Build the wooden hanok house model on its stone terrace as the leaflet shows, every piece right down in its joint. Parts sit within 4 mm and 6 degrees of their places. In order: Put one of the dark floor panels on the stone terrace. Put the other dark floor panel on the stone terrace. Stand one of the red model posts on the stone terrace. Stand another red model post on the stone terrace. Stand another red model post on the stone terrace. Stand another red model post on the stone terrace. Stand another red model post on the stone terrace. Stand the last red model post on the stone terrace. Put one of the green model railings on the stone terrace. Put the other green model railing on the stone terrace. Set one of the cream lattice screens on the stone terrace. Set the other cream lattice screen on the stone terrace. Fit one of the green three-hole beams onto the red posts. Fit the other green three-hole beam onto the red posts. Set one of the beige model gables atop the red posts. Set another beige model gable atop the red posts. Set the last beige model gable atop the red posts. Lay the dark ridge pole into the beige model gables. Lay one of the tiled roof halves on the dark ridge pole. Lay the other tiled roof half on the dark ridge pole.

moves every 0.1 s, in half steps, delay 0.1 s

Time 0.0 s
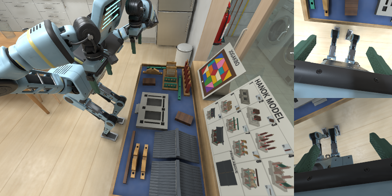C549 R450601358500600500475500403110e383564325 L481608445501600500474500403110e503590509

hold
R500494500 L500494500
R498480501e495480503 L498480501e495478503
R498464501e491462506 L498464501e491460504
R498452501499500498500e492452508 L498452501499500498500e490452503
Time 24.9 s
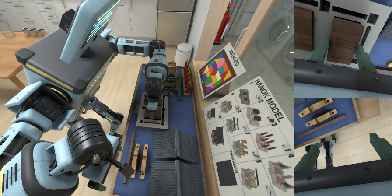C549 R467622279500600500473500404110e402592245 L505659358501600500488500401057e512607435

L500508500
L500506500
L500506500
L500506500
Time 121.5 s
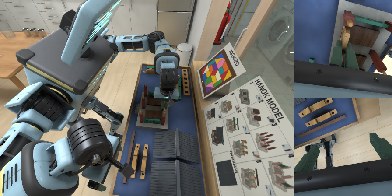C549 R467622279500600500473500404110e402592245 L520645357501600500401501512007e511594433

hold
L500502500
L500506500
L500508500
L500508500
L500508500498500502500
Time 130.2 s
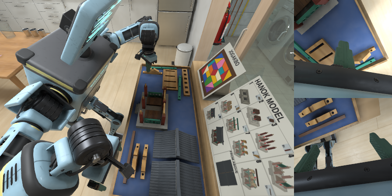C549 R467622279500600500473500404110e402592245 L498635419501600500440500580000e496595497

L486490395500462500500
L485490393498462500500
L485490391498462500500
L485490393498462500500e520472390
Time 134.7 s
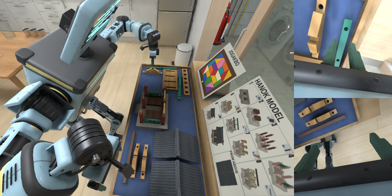C549 R467622279500600500473500404110e402592245 L508662478500600500507500600025e451605529

hold
L500500500
hold
L500502500
L494510499
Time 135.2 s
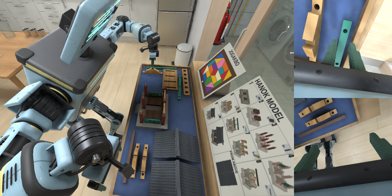C549 R467622279500600500473500404110e402592245 L508665478501600499508500600025e450605529

L488518500
L492518502
L496516501
L498520500500500502500
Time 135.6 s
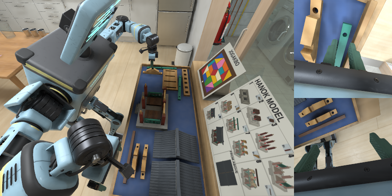C549 R467622278500600500473500404110e402592245 L507667478501600500508500600025e449605529

L498526500
L498532500
L498536500498500502475
L498538500496500503500
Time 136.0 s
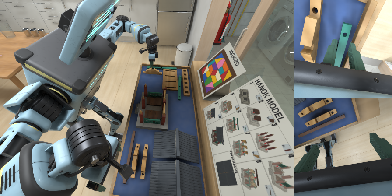C549 R467622278500600500473500404110e402592245 L507667478502600502508498600025e450605529

hold
hold
L493534475e502510500
L493518475
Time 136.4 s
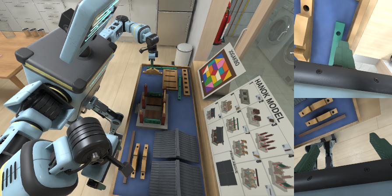C549 R467622279500600500473500404110e402592245 L507667481502600505507495600000e449605529

L495496474
L498460480
L501416494
L498400490496496501500
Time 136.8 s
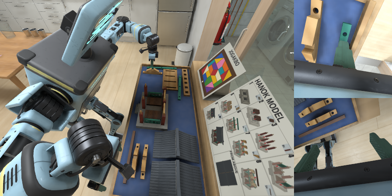C549 R467622278500600500473500404110e402592245 L507664478500600502508498600000e450606529

L498400478498490500500
L494416450500482500500
L489436421500474500500e567490477
L487460403500466500500e581486468
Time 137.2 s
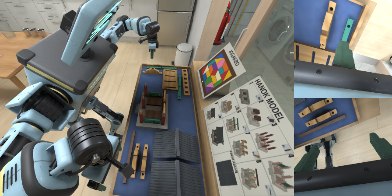C549 R467622279500600500473500404110e402592245 L506644473501600500501500600000e454604528

Re494494501 L486480395500464500500e588484461
L485490391498462502500e592484450
L485488393500462500500
L483490393500462500500
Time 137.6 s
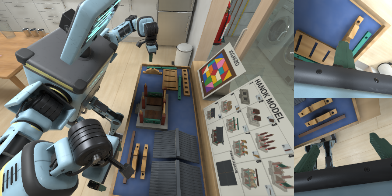C549 R467622279500600500473500404110e402591245 L503638451501600500475500597000e473601519

L483492393498462500500
L485490393498462500500e581472413
L487488392498462500500
L486490395500462500500
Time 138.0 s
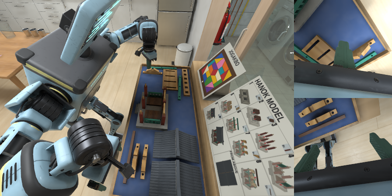C549 R467622279500600500473500404110e402591245 L500635428501600500449500586000e492596503

L485490393500462500500
L485490391498462500500e549470393
L485490393498462500500
L486490395498462500500
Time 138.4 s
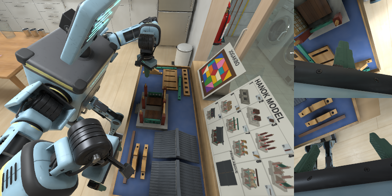C549 R467622279500600500473500404110e402591245 L496633405501600501427500569000e505590480

L486490395500464500500
L486490395500464498500e510470392
L485490393498462498500
L485488391498462500500
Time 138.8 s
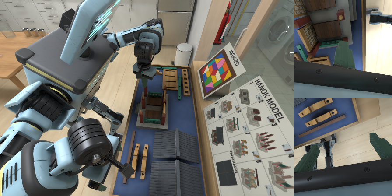C549 R467622279500600500473500404110e402591245 L493631382501600501411500546000e510585456

L486490395498464500500
L488506405498466500500e486490409
L489520421498472500500e486496425
L495530452500484498500
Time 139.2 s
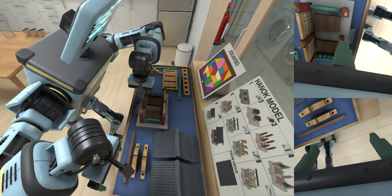C549 R467622278500600500473500404110e402591245 L490630359500600501402500520000e508581434

L498534480500494498500
L501524496498498500500
hold
hold
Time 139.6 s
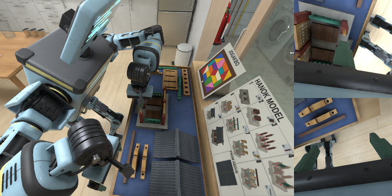C549 R467622279500600500473500404110e402591245 L489636352501600501401501512000e507583427

hold
L501478504
L502456512500504500500
L507450535500514500500
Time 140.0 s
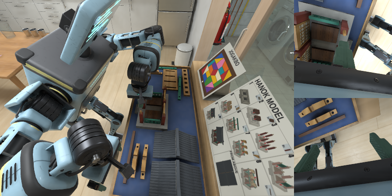C549 R467622278500600500473500404110e402591245 L489634353500600500401500512000e507583427

L511462565500522500510
L513486589500530500507e512498585
L515510601500534500504
L516522605502536500500
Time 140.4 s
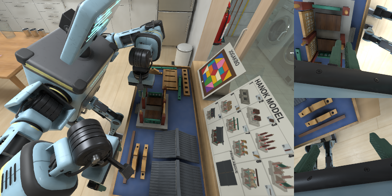C549 R467622278500600500473500404110e402591245 L491627365501600500404501527009e509580440

L515526601502536500500
L516526603502536502500
L514526603502536502504e486526609
L514524603500536500500
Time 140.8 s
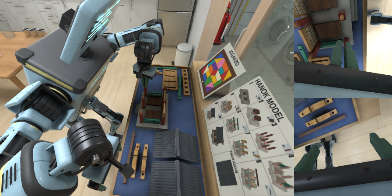C549 R467622278500600500473500404110e402591245 L495632387501600500415501552007e510587462

L514524603500536500500
L516524603502536500500
L516526603502536500504
L516524603502536502500
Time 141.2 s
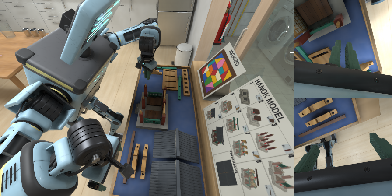C549 R467622279500600500473500404110e402591245 L498637410501600500432501573011e503594486

L515524601500536500500e431522597
L516524603500536500500
L516524603502536500504
L515524601502536500500
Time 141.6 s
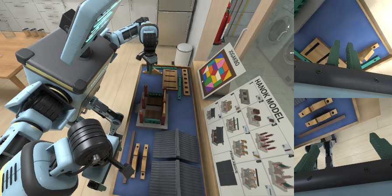C549 R467622279500600500473500404110e402591245 L501643432501600499454501589015e488600507

L515524601500536500500
L516524603500536500500
L516524603502536500505
L516526603502536500500
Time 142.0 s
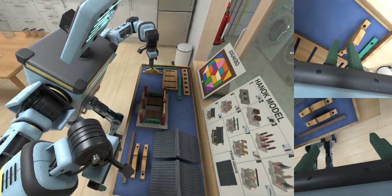C549 R467622279500600500473500404110e402591245 L505648454500600499478501598019e469604522

L515532597500534500500
L511548579500528500500
L509560555502520500500
L506556529502512500500
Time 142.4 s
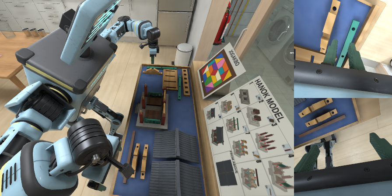C549 R467622279500600500473500404110e402591245 L508655474500600499502501600024e453605528

L502542512
L500522502
L500508500500500498500
hold
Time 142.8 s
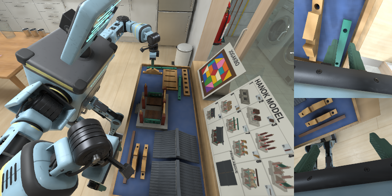C549 R467622279500600500473500404110e402591245 L508665478500600500508500600024e451605529

hold
L494508499
L488518500
L490520502498500500500
